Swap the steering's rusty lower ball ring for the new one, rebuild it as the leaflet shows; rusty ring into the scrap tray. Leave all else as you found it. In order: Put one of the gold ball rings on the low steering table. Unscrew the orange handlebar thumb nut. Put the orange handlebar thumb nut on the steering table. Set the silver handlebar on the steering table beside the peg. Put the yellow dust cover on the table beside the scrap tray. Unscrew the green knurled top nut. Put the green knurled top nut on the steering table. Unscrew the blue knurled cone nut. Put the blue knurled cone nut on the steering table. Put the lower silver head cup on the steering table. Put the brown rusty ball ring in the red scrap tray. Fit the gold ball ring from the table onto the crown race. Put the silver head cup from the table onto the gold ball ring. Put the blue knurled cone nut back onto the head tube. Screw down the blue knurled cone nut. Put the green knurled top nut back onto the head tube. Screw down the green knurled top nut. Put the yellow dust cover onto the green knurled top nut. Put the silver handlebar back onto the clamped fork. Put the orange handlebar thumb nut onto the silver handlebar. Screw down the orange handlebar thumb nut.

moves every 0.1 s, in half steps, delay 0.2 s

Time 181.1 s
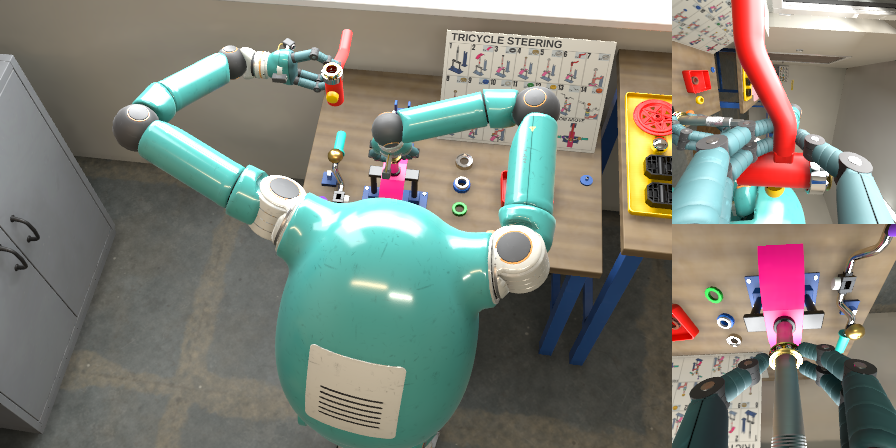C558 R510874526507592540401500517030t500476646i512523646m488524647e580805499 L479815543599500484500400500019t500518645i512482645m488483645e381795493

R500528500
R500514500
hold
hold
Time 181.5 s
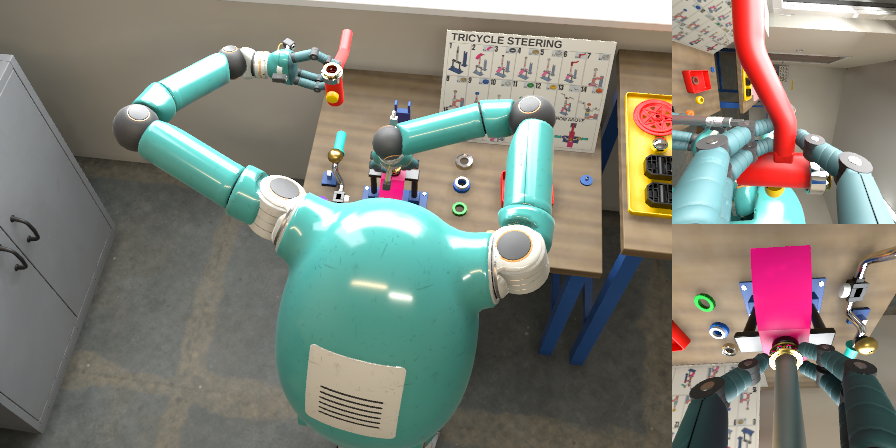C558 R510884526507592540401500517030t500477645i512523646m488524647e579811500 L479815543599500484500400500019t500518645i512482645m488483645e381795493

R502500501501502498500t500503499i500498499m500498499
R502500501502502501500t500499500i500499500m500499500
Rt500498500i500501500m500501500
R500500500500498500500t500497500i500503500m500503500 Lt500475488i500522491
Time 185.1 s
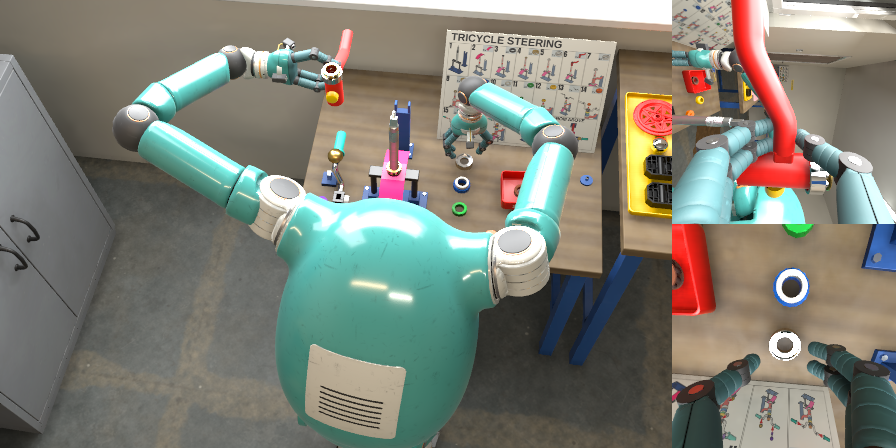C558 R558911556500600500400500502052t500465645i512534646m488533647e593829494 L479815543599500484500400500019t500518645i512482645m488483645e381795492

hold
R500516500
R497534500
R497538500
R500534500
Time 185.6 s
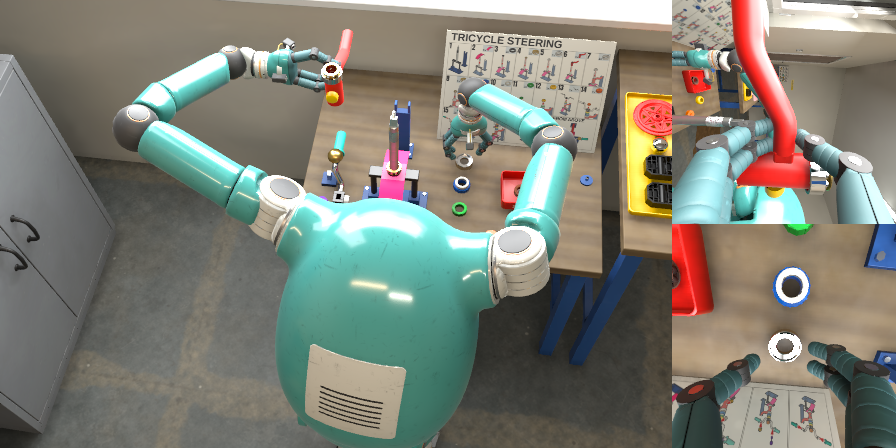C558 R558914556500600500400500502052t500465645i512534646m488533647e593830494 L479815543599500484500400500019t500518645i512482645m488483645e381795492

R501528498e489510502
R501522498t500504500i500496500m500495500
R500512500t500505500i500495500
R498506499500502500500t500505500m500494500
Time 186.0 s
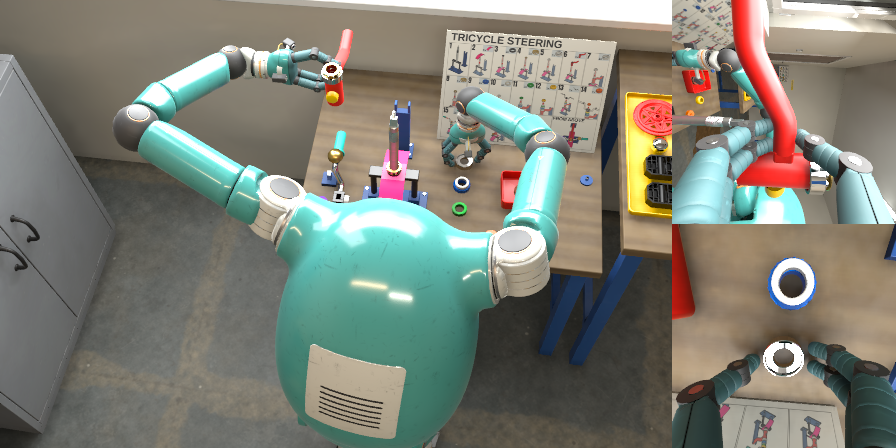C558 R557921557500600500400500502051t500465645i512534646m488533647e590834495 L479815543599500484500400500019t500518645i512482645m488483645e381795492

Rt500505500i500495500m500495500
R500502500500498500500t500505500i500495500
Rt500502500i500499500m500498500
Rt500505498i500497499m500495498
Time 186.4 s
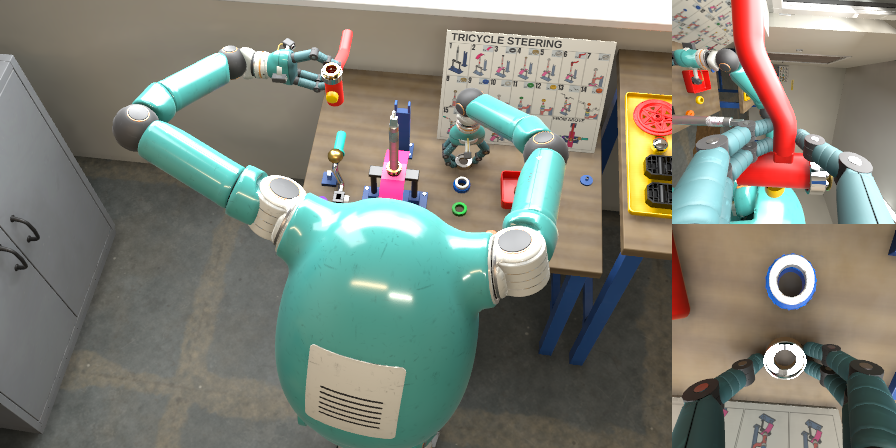C558 R557922557500600500400500503041t500470646i512529647m488528647e589835495 L479815543599500484500400500019t500518645i512482645m488483645e381795493

Rt500509497i500494498m500492498
Rt500509497i500493498
Rt500510498i500493499m500492499
hold
Rt500509498m500492498
hold
R500496500
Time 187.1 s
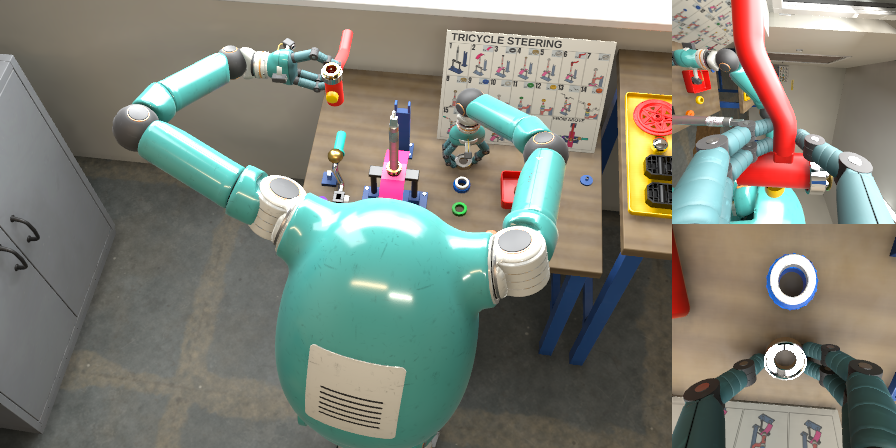C558 R557922557500600500400500502039t500472645i512528646m488527647e589835495 L479815543599500484500400500019t500518645i512482645m488483645e381795493

R500474500
R500444500
R498418499
R494404498
R492396497e519436501
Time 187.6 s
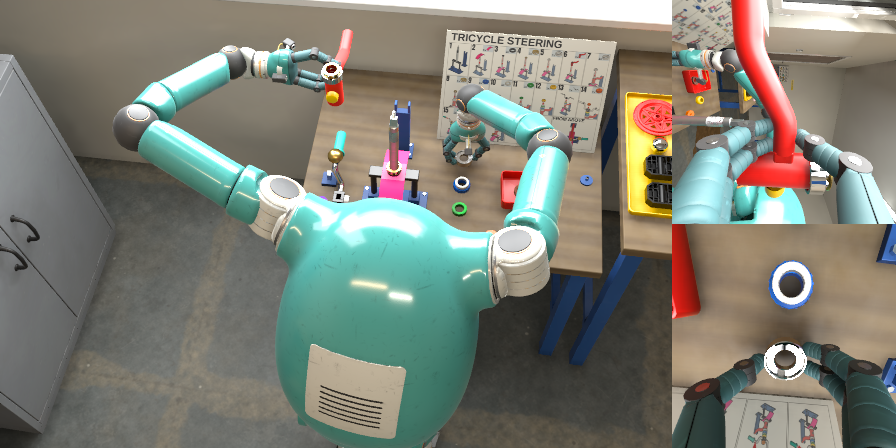C558 R557916556500600500400500502039t500472645i512528646m488527646e592831495 L479815543599500484500400500019t500518645i512482645m488483645e381795493

R491396496e514436500
R491398496e511442498
R490400493e507446497
R491396496e502442497
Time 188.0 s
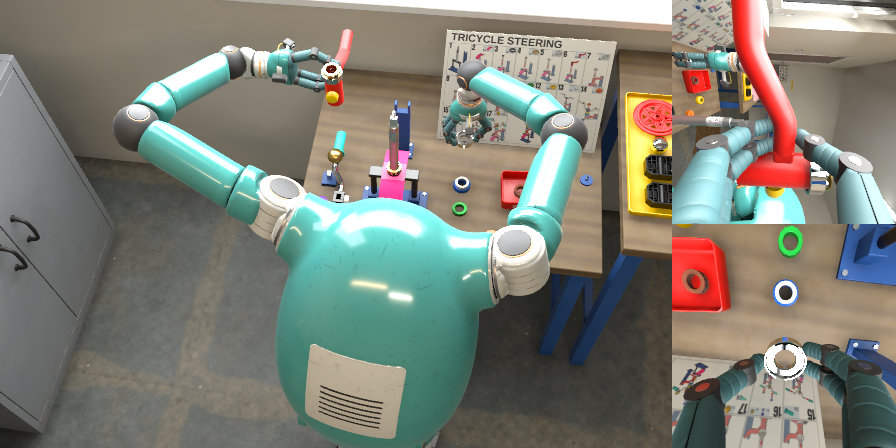C558 R556894556500600501400500502039t500472645i512528646m488527646e596818494 L479815543599500484500400500019t500518645i512482645m488483645e381795493

R491398496
R492400494
R492398494
R489398495
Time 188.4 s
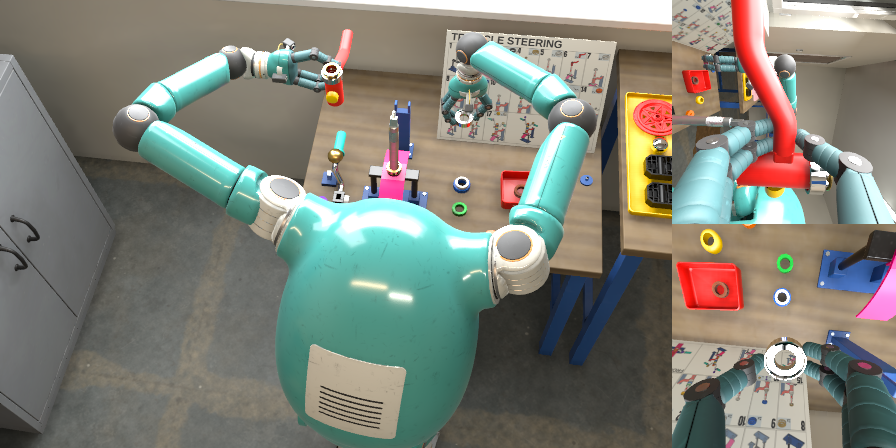C558 R554871554500600500400500501039t500472645i512528646m488527646e597806493 L479815543599500484500400500019t500518645i512482645m488483645e381795493

R487400494e483448496 Le499500502
R476404486e481448496 Lt500474487
R463408479500502500500e476448496
R449418472
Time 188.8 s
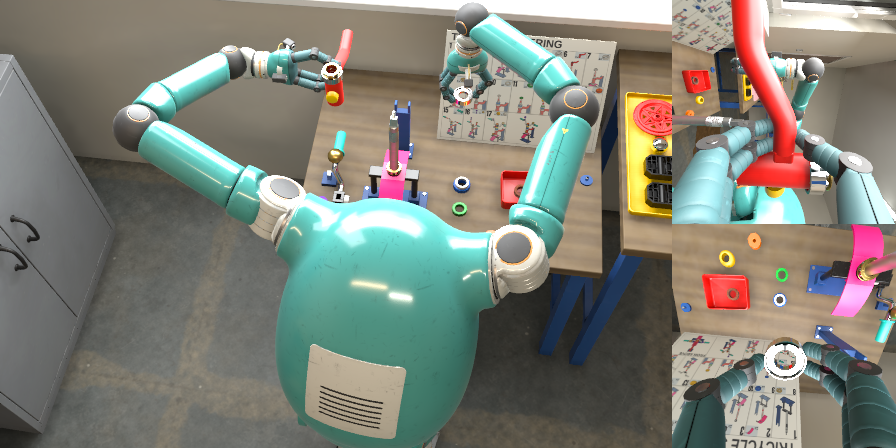C558 R551848553500600500400500501039t500472645i512528646m488527646e596795492 L479815543599500484500400500019t500518645i512482645m488483645e381795492

R438430464
R427448458
R418464453
R415482450
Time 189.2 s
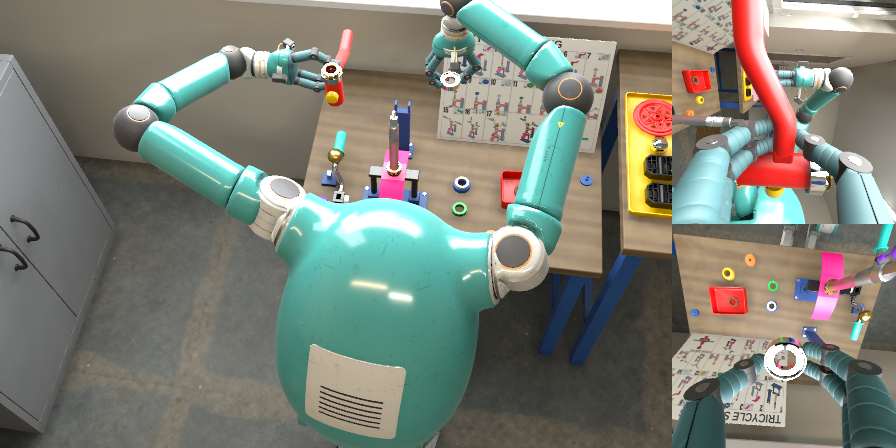C558 R541830547500600501400500502039t500472645i512528646m488527646e590785491 L479815543599500484500400500019t500518645i512481646m488483645e381795492

R415496450e462484505
R428504460e468490504
R450504470e476494503
R474502484499500502500
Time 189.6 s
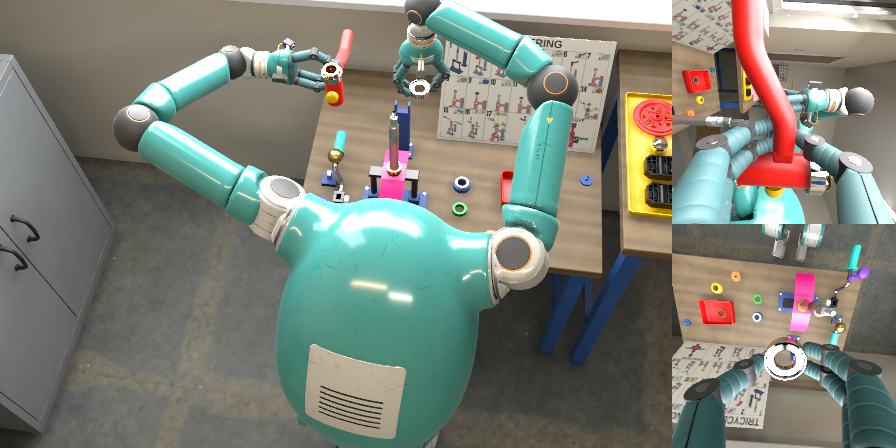C558 R522826536501600501400501502039t500472645i512528646m488527646e582781492 L479815543599500484500400500019t500518645i512481646m488483645e381795492

hold
R500500500
hold
hold
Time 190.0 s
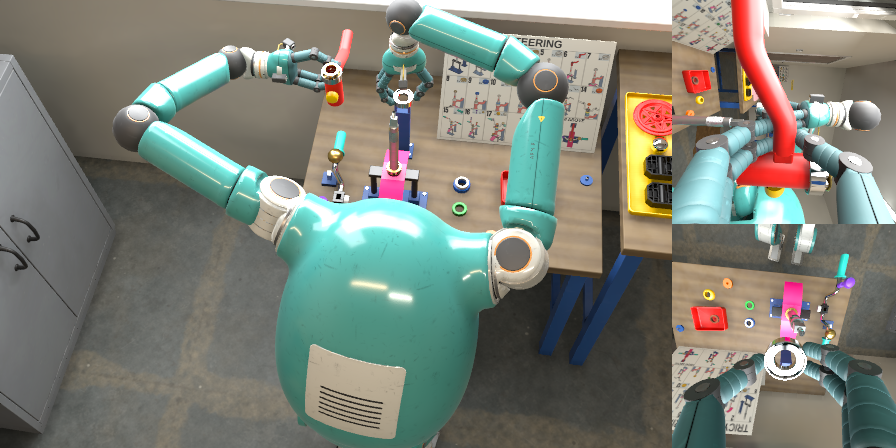C558 R515826532500600500400500502039t500472645i512528646m488527646e579780493 L479815543599500484500400500019t500518645i512481646m488482645e381795492

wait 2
R486502485
R472504471
R472510473
R481516482
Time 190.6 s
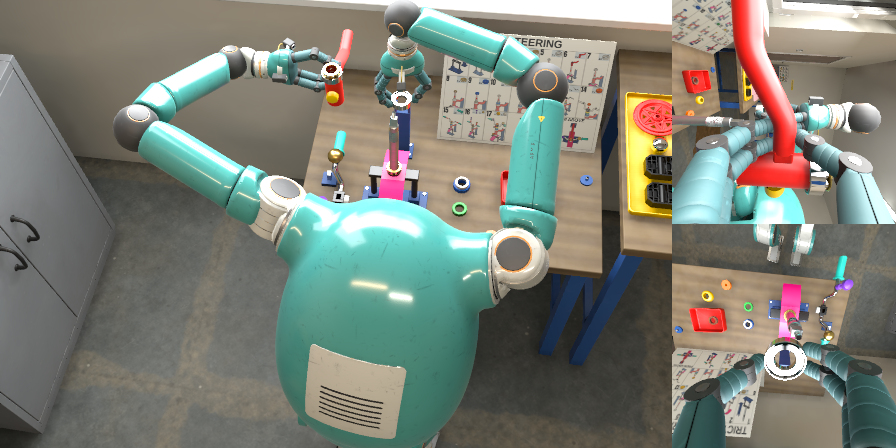C558 R513827530500600500400500502039t500472645i512528646m488527646e578780493 L479815543599500484500400500019t500518645i512481646m488482645e381795492

R491526491
R498534496
R501538498
R500538500e508512503
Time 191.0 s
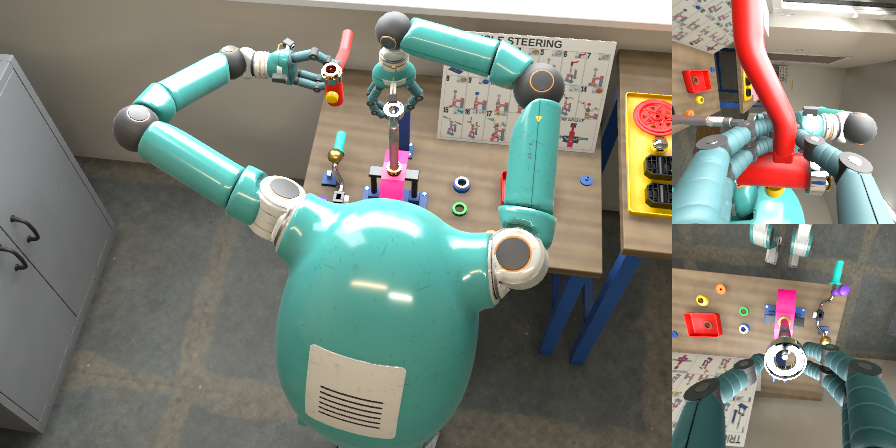C558 R510831526500600500400500502039t500472645i512528646m488527646e577781494 L479815543599500484500400500019t500518645i512481646m488482645e381795492

R500538500
R500536500502500501500
R500538497513504499500
R500536497526508498500
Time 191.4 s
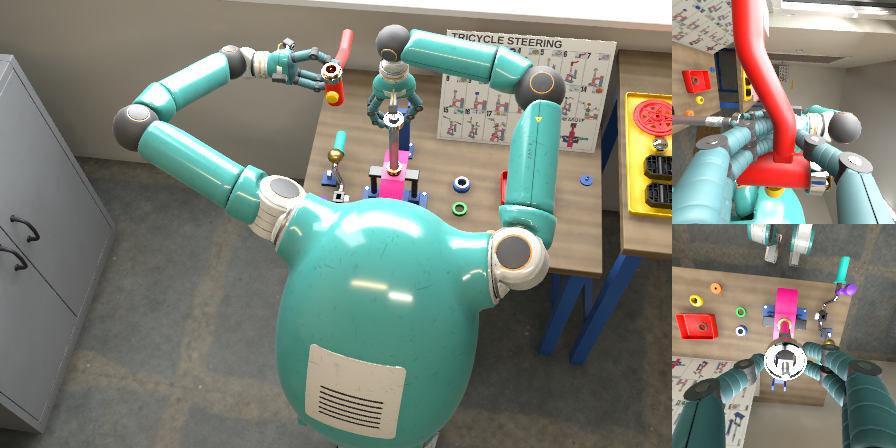C558 R510840526500600500400500502039t500472645i512528646m488527646e578784495 L479815543599500484500400500019t500518645i512481646m488482645e381795492

R499534494537514496500
R500536493545516495500i500492498m500493499
R499544494541514497500e493484495
R498556496530510499500
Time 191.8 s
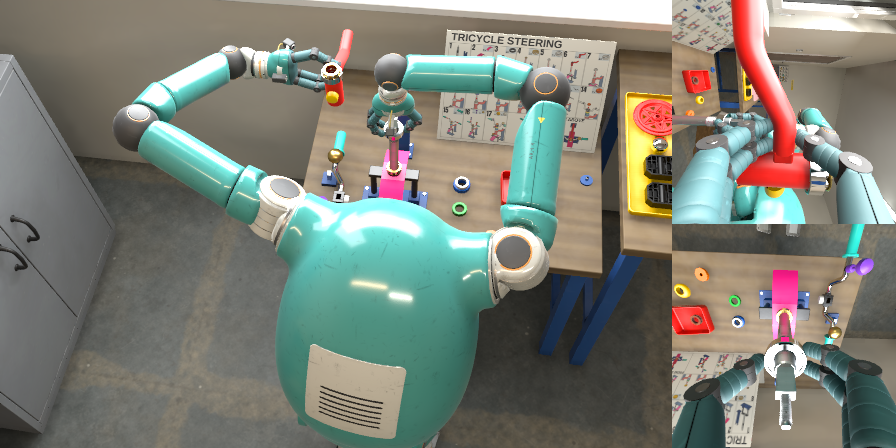C558 R510848526503597522401501510039t500472645i512528646m488527646e581785494 L479815543599500484500400500019t500518645i512481646m488482645e381795493

R500572497516506499500
R501582498506502499500
R500586500
R500582500
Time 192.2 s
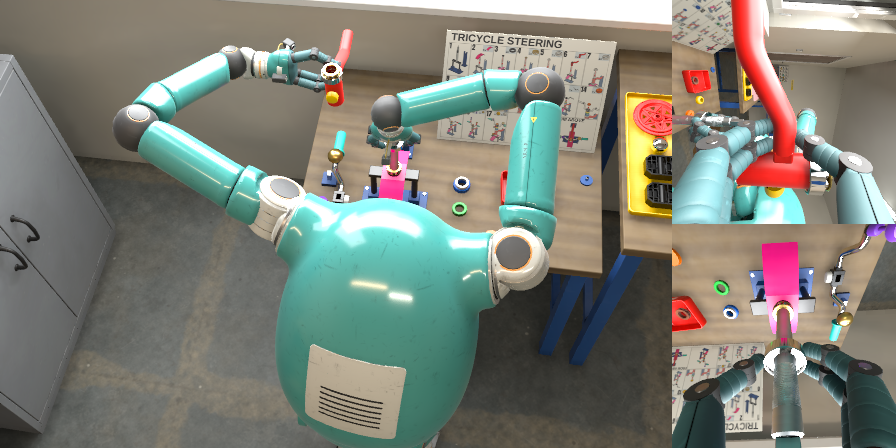C558 R510861526507591540401500517038t500472645i512527646m488527647e578786495 L479815543599500484500400500019t500518645i512481646m488482645e381795493

R500568500e489536512
R500550500
R500536500
R500528500
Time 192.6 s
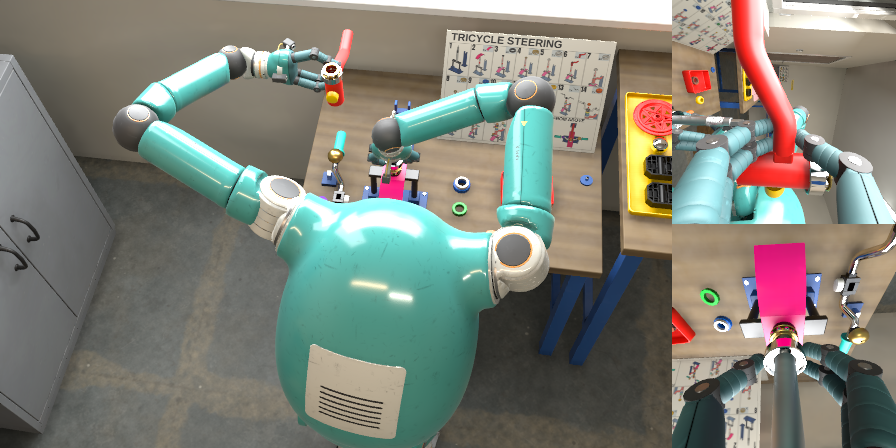C558 R510877526507591540401500517038t500472645i512527646m488527647e576796499 L479815543599500484500400500019t500518645i512481646m488482645e381795492

hold
R500504500
hold
hold
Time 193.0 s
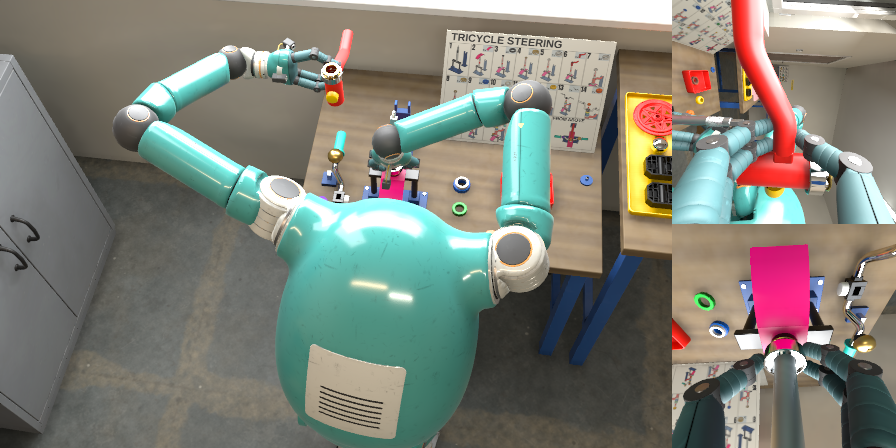C558 R510882526507591540401500517039t500472645i512527646m488527647e575799499 L479815543599500484500400500019t500518645i512481646m488482645e381795492

R502502501500502500500t500505499i500497499m500496499
Rt500499500i500499500m500499500
Rt500498500i500501500m500502500
Rt500497500i500503500m500503500
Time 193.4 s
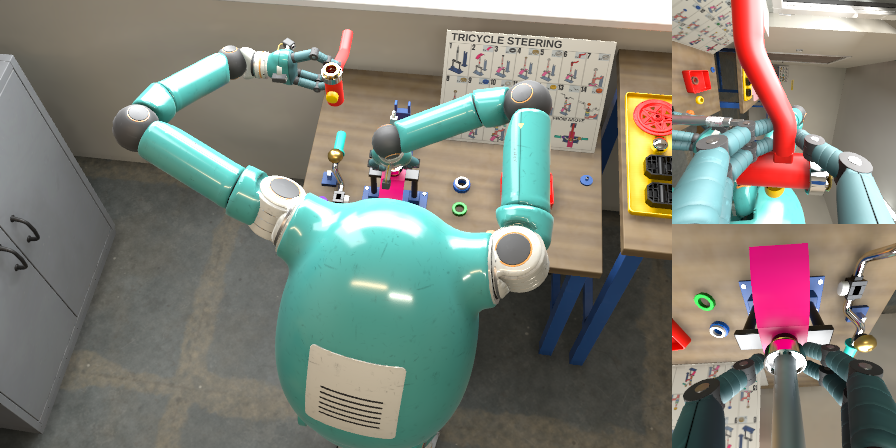C558 R510882526507591540402500517039t500471645i512528646m488527647e575799499 L479815543599500484500400500019t500518645i512481646m488482645e381795492

R500500500500498500500t500497500i500504500m500504500
R499498494t500494500i500507500m500507500
R496488478i500505500
R494478457
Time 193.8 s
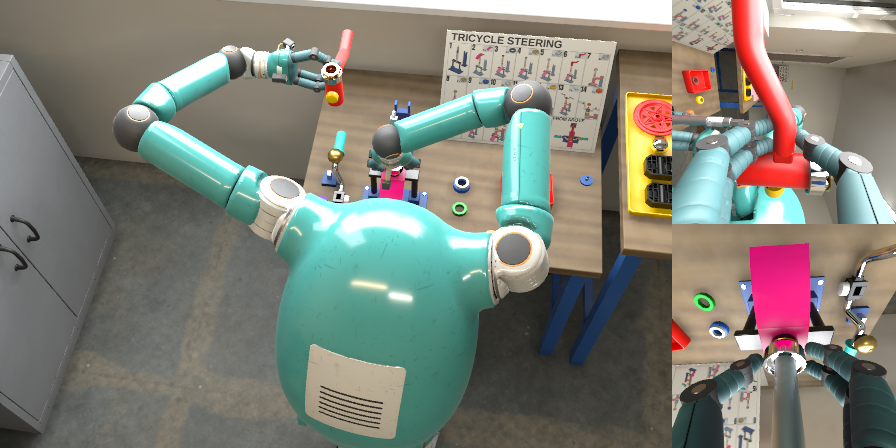C558 R510882526507591540401500517046t500468645i512531646m488531647e575800500 L479815543599500484500400500019t500518645i512481646m488482645e381795492

R502476448
R516478450 L504498498
R542480454e534476487 L528500495
R567482457t500504500i500497500m500496499e557470478 L555500492
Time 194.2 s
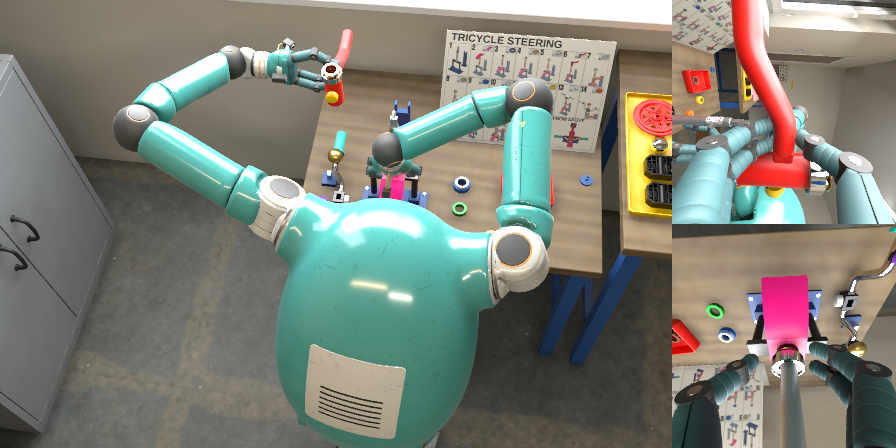C558 R510878517506591540401500516055t500464645i512535646m488536647e575797499 L479815543599500484500400500019t500518645i512481646m488482645e381795492

R579488467497500500500t500503500i500499501m500497500e573480473 L574500488502500501500
R579498482493498500500t500506499i500496500m500495499 L582500487500500503500
R572510509487496501500t500501500i500500501m500499500 L585498486e528510544
R565526533482494502500t500504500i500496500m500496500 L582500487e533510547
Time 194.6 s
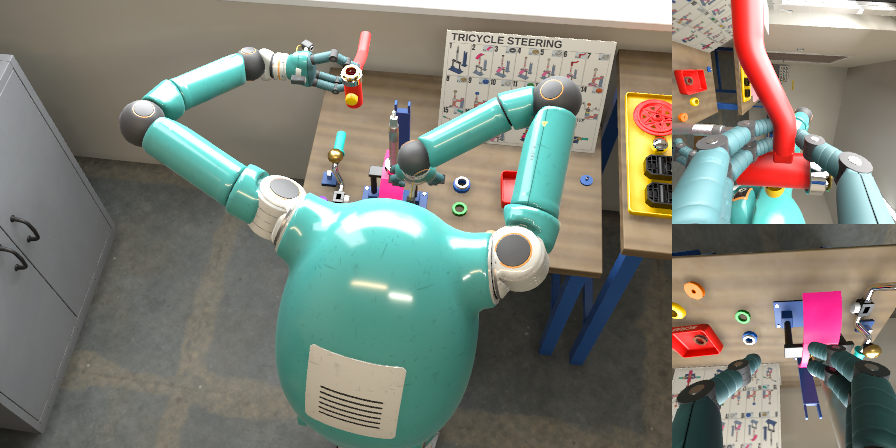C558 R525875508506592539401500516050t500466645i512534646m488533647e587792495 L492815541599500483500400499019t500518645i512481646m488482646e383797497

R562538558477492501500t500499500i500499500m500499500 L571502489e530510541
R561548574474490502500t500499500 L552512492500500500500
R560552578473490501500m500501500 L528528495
R559550580473490501500 L511544498
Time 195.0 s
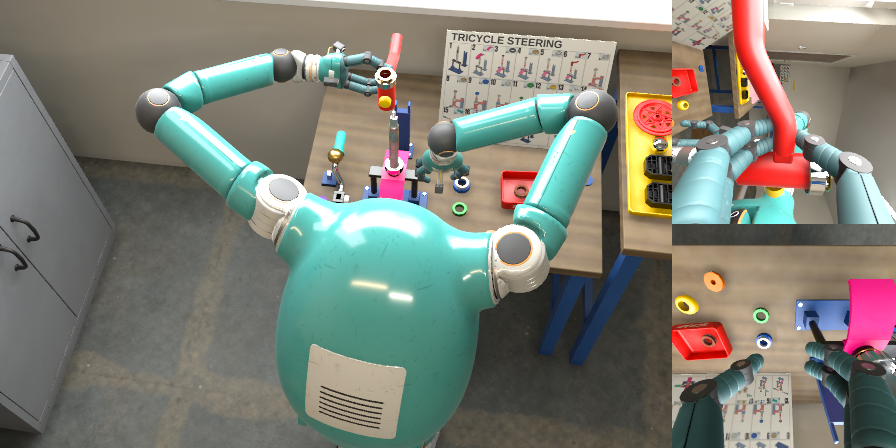C558 R539882517503597525401500511045t500469645i512531646m488530646e603794488 L509816538599501483501400500019t500518645i512481646m488482646e389800506

R553552571474490502500 L503560500
R545554561479492502500 L500570500
R532564545487494501500e481548516 L500572500
R519574525494496501500e480544515 L498572499
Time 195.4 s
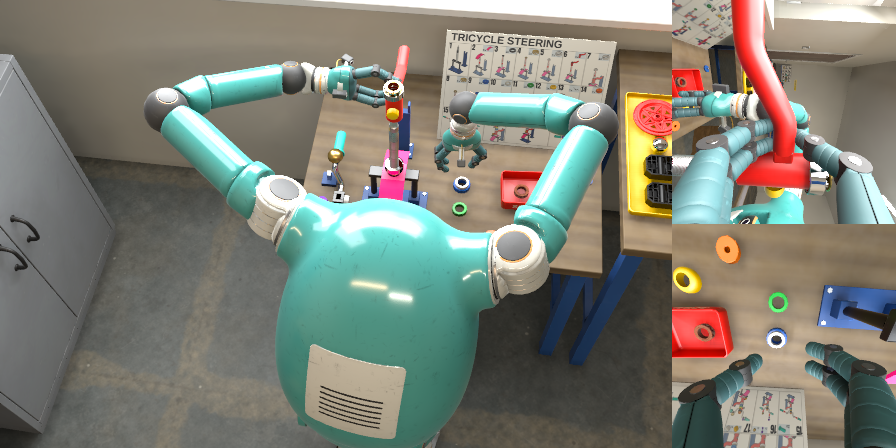C558 R551893533501600505400500504046t500468645i512531646m488531646e606804488 L512827538599501483501400500019t500518645i512481646m488482646e392804510

R508572510e486544510 L498568499
R503562502 L500560500
R500534500501500498500 L500548500
L500544500
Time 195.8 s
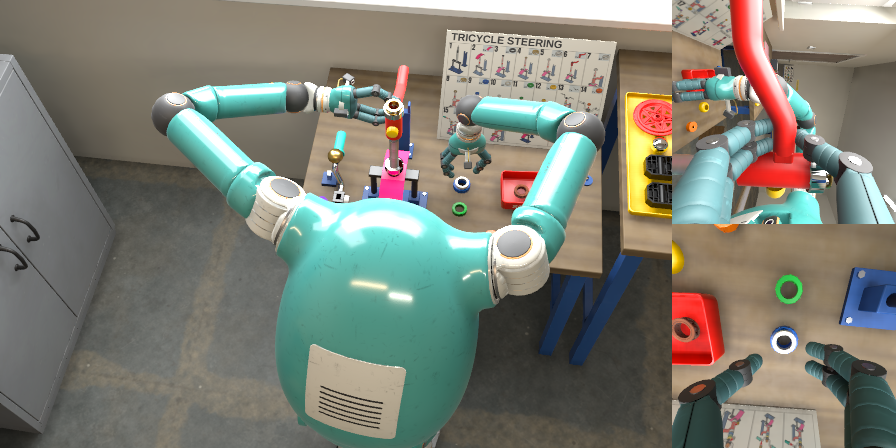C558 R554909538500600500400500502047t500468645i512531646m488531646e603815491 L511843538599501483501400500019t500518645i512481646m488483645e394811513

L500542500502500501500
L500542500
L500546500e510518510
L500550500e513526509
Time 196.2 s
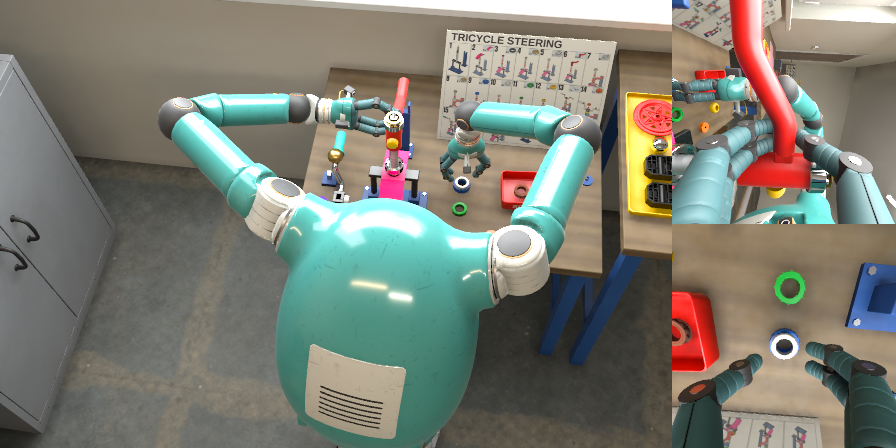C558 R554911538500600500400500502047t500468645i512531646m488531646e602818491 L511853538599501483501400499019t500518645i512481646m488483645e395817515

L500550500e511528508
L500550500e513532506
L500542500e509528504
L499526502
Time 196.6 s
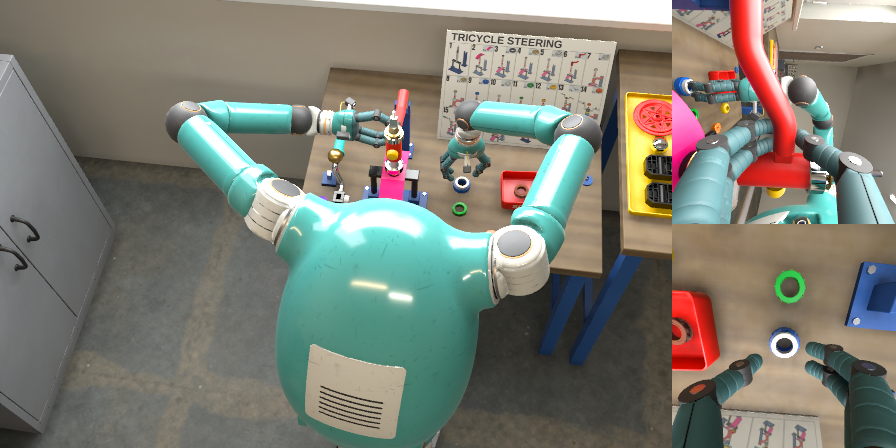C558 R554911538500600500400500502047t500468645i512531646m488531646e602818491 L511865538599502483502400499019t500518645i512481646m488483646e398823517

L500516503
L501504506
L498500503
L494500501
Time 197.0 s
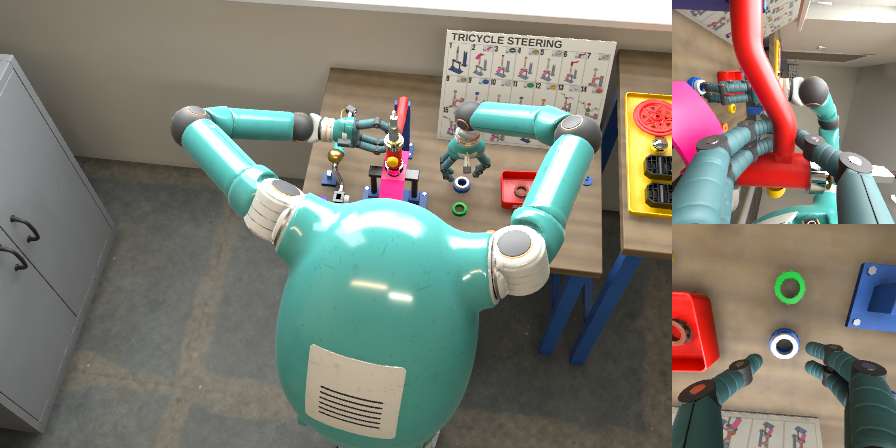C558 R554911538500600500400500502047t500468645i512531646m488531646e602818491 L512870538598501483501400499019t500518645i512481646m488483646e399828517

L497500498
L501500496
L504500498
L506500502
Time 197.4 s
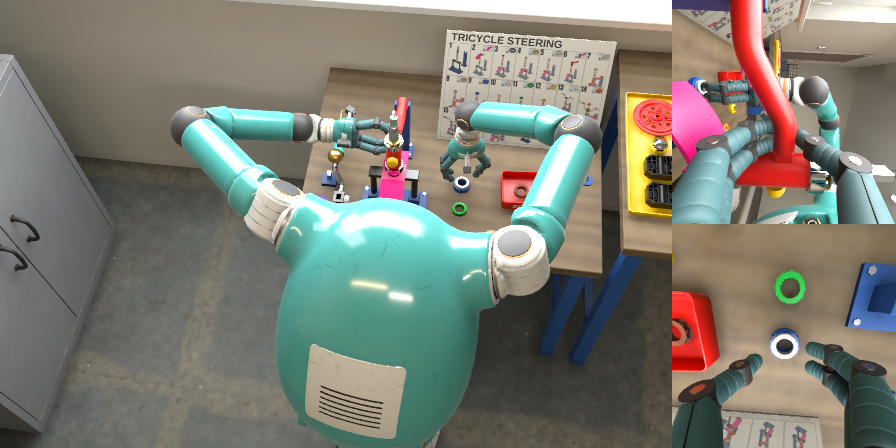C558 R554911538500600500400500502047t500468645i512531646m488531646e602818491 L511870538599501483501400499019t500518645i512481646m488483646e399828517

L504498505
L498498506
L495498504
L494500501
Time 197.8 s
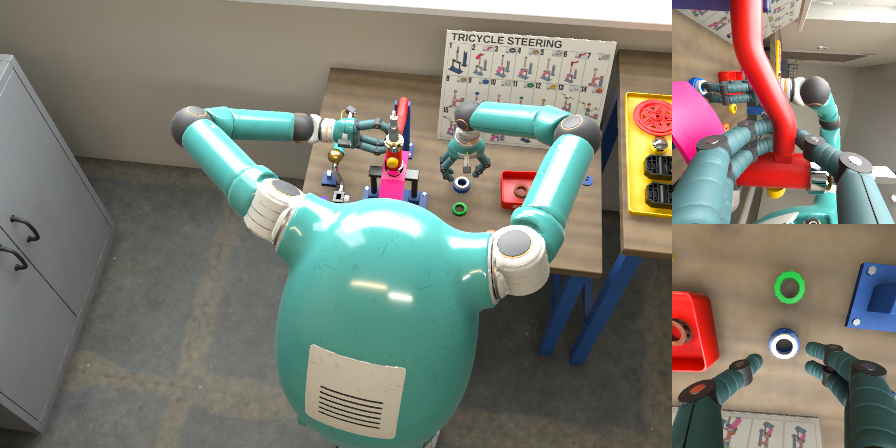C558 R554911538500600500400500502047t500468645i512531646m488531646e602818491 L512870538598502483502400499019t500518645i512481646m488483646e399828518

L497500498
L501500496
L504500498
L506500502
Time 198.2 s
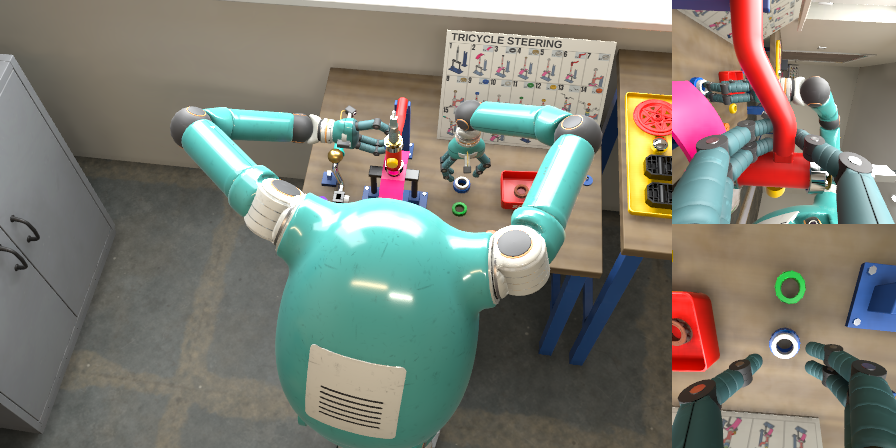C558 R555911538500600500400500502047t500468645i512531646m488531646e602818491 L511871538599502483502400499019t500518645i512481646m488483646e399828517

L503502502
L499504502
L499504502
hold
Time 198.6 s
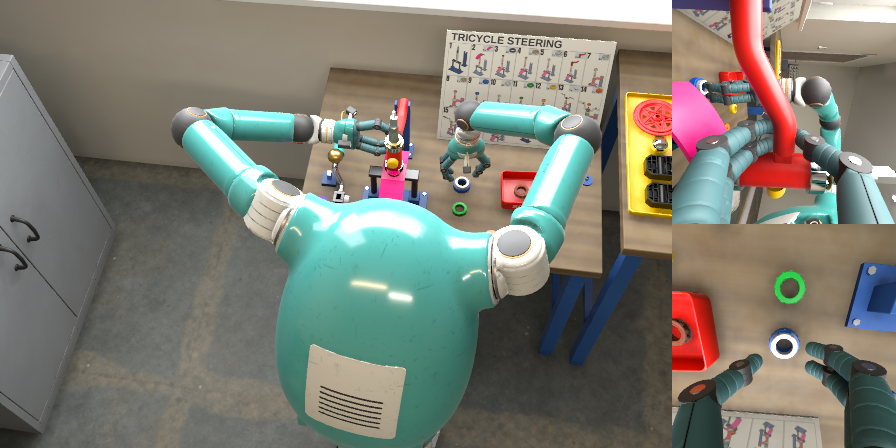C558 R554911538500600500400500502047t500468645i512531646m488531646e602818491 L512871538599501483501400499019t500518645i512481646m488483646e399829517

hold
L500500500
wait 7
R501518498 L500502500t500481492i500516494m500514495
R500534497 L499504502t500494498i500505499m500504499
R500538497 Lt500501500i500499500m500499500
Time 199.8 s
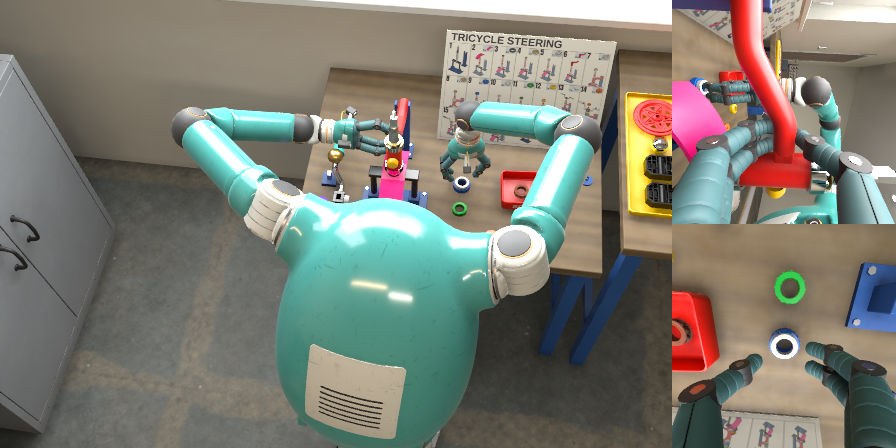C558 R554911538500600500400500502047t500468645i512531646m488531646e602818491 L512871538599502483501400499019t500518645i512481646m488483646e399829517

R501532498 Lt500502500i500498500m500498500
R501530498 Lt500502500i500496500m500496500
R500526500t500503500i500496500m500496500 L500502500t500503499i500495500m500495500
R500514500t500504500i500495500m500495500 Lt500508499i500493500m500491500
